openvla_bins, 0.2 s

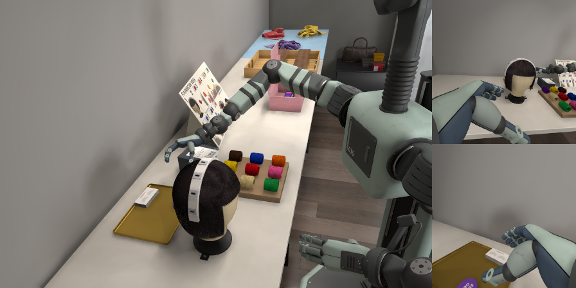R -132 62 1151, -28 91 -30, -96 -26 9, 68, tips 13 -1 104, 18 80 106, 3 80 105, -11 80 102. L 231 201 682, 3 5 100, 100 5 -3, 81, tips 13 10 103, 18 -89 104, 3 -90 105, -11 -90 102. Base. Camera 769, -8 -85 -51

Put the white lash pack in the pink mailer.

97 136 134 129 143 141 217 128 128 128 128 128 128 128 128 128 128 128 128 128 128 128 128 128 128 255 128 128 128 128 128 128 128 128 128 128 128 128 128 128 128
